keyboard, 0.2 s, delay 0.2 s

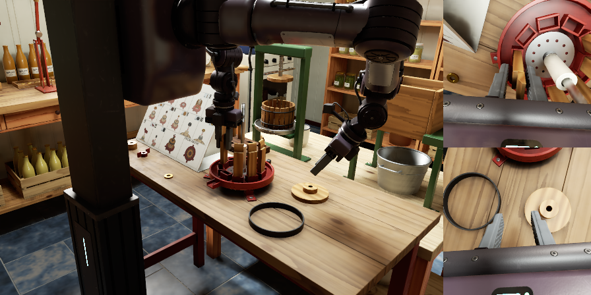R 268 434 929, -49 83 26, 48 0 88, 39. L 10 446 1122, 1 100 0, 87 0 -50, 24. Base. Camera 564, 0 38 93, 100 -1 0

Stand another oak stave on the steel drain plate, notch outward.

L> r20 w1
